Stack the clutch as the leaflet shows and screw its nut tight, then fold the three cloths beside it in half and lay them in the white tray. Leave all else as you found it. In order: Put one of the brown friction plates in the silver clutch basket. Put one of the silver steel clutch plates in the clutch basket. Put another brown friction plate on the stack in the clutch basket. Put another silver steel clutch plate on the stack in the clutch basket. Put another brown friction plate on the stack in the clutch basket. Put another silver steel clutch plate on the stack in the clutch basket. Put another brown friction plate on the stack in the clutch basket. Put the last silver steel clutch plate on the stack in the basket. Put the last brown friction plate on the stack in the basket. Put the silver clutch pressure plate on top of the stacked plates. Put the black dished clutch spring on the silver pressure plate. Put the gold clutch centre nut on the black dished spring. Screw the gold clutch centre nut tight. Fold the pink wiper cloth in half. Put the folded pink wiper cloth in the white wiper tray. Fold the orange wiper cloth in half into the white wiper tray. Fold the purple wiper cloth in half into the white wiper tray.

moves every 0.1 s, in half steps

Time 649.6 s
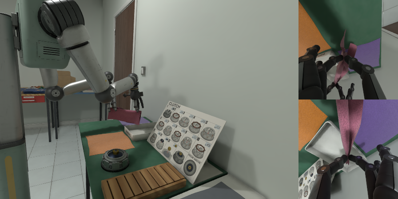C511 R477576521520598503518493598000t500490644i523578645m500508645r477577645e441534434 L431577533520598504498496600001t500499643i523422645m500480645r477423645e353547477

R457498488502520504500 L467498522502518506500e496500506
R457498488502520504500 L467498520502518506500e494502506
R457498488504522504500 L467498520504518506500e498502504
R457500488504522506500 L469500522504518504500e502500502
R457500486502522506500 L473500521502520504500e506498502
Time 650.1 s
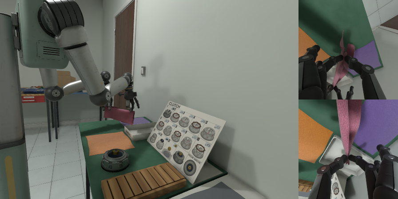C511 R465576518516599503538491592000t500490644i523578645m500508645r477577645e436538431 L422577539516599503516494599001t500499643i523422645m500480645r477423645e352547477

R453500486502522504500 L473500519502522506500e506498506
R453500486502524504500 L473500519502522506500e502500508
R453502486502524504500 L473500521502522504500e500502508
R453502488502524504500 L475500519504522504500e504500508
R451502486502524506500 L477502517504522506500e506500508
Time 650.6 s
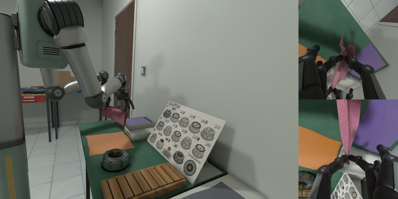C511 R452577515513599502558491581000t500490644i523578645m500508645r477577645e431540428 L415578545512599503537493593001t500499643i523422645m500480645r477423645e353547478

R451502486502526506500 L477504515502522506500e506498508
R451502488502524504500 L479504515502522504500e504498508
R451504486500524504500 L479504513502522504500e502500508
R451504486500522506500 L479504511500522506500e502500508
R453504486502522506500 L478504509500520506500
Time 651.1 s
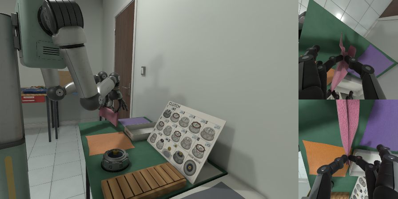C511 R439578512508600501575493566000t500490644i523578645m500508645r477577645e427542424 L409579549508600501556495583001t500499643i523422645m500480645r477423645e354546479

R453506486502520506500 L480504507500520506500
R455506486500520506500 L480506505500518506500
R455508488500518506500 L482508503500518504500
R459512488500516504500 L482512501500516504500
R465516488498514504500 L482516497500512506500
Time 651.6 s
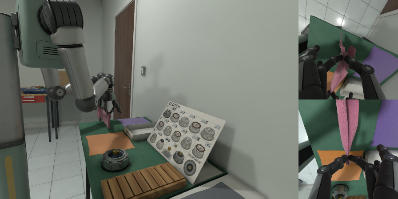C511 R427581509503600500586497551000t500490644i523578645m500508645r477577645e423544421 L404582550503600500569498572001t500499643i523422645m500480645r477423645e354546479

R469518487498510506500 L486518497500510506500
R476518491500508504500 L490518496500508504500
R484514493500506502500 L490514496500506502500
R488508493500504502500 L492508496500506502500
hold
